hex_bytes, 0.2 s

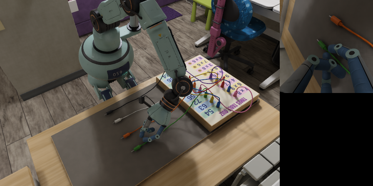R -36 735 468, -61 68 -40, 57 73 38, 19, tips 0 28 102, 10 6 147, -10 6 146. Base. Camera 780, -5 72 69, 100 7 0

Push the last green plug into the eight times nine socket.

7D27F084E7FF7E47F6DE0800800800800800800800800800800800800
